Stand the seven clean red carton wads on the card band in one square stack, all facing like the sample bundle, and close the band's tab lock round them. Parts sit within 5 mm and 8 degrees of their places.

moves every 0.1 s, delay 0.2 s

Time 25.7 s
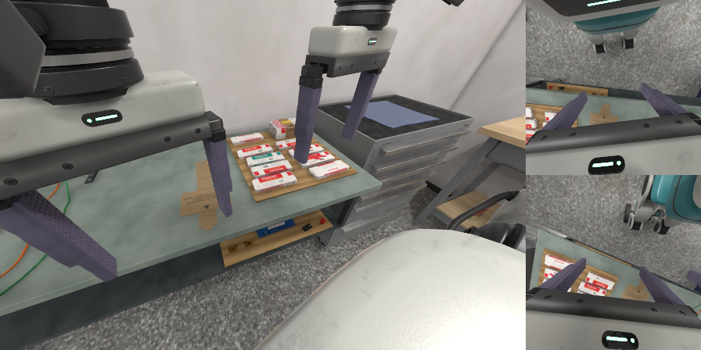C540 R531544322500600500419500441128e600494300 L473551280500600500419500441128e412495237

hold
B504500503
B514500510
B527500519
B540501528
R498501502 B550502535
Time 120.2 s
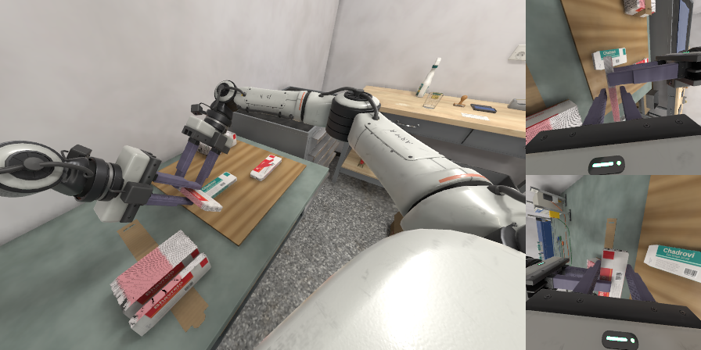C540 R449582334456571445545571555057e545534336 L457582329545571554545430555032e400502230

hold
L500500499500500500479
hold
L500500500
hold
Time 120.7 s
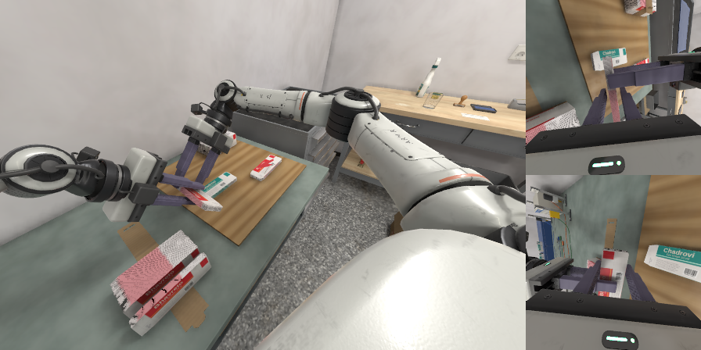C540 R449582334456571445545571555057e545534336 L458583330545571554545430555032e401502231

R500500500500500500511
hold
L500500500500500500496
hold
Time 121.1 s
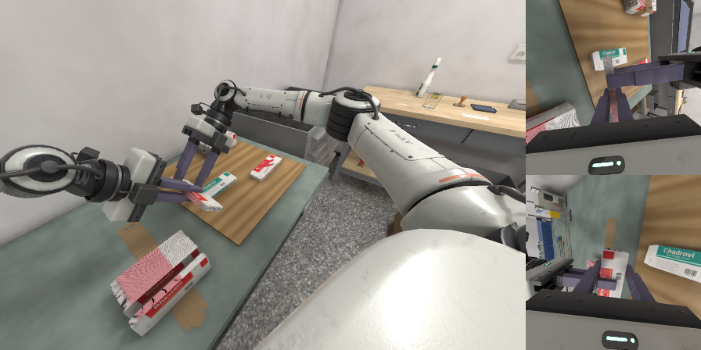C540 R449582334456571445545571555058e545534336 L458583330545571554545430555014e401502231

R501499501
R504494505
R508487510 L501500499
R513484511502500499500 L505500492499503501500
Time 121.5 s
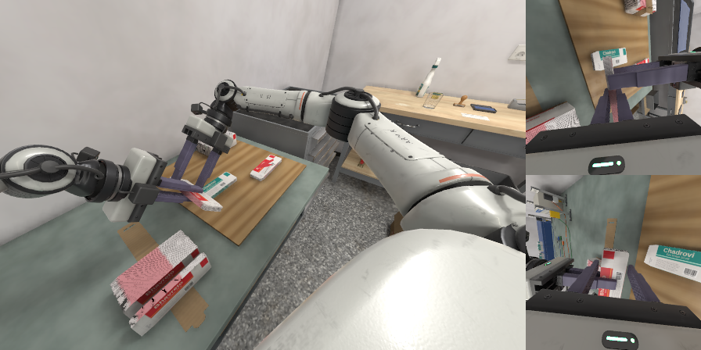C540 R449581334456571445545571555068e545534336 L458583330545571554545430555014e401502231

R515486509504500497500 L510500483497507503500
R515494501505500496500 L516500473496512504500
R514501494506500495497 L519500466495516505500
R513505491507500494500 L518501462494518506500
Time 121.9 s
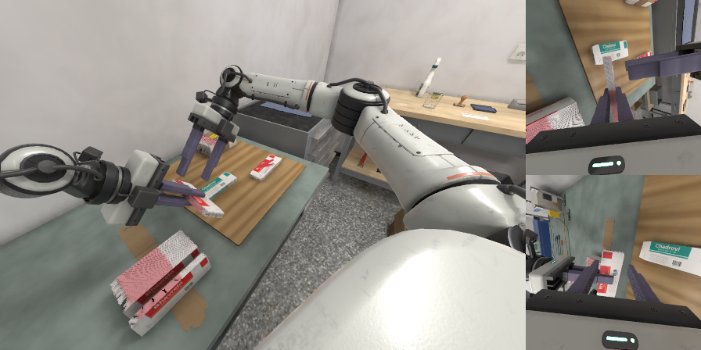C540 R455575338458575449547566558068e549530336 L462583323547575547553433552014e401501230

R513504491507500495500 L515501462495518507500
R514504492506500495500 L512501463495517507500
R514505492506500495500 L510500464495517507500
R514505492506500494500 L507501466496517508500
